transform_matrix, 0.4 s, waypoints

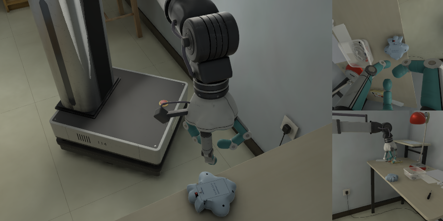R 562 -676 156, 16 -21 -97, 7 98 -20, 9, tips 0 0 147, 17 9 109, -16 9 109. Camera 602 -1070 696, -22 65 -72, 95 32 -1
matrix: -0.986 0.066 0.156 0.562 0.033 0.978 -0.206 -0.676 -0.166 -0.198 -0.966 0.156; gripper: 0.009; thumb: 0.000 0.000 0.147; index: 0.017 0.009 0.109; middle: -0.016 0.009 0.109

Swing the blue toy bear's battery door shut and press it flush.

done
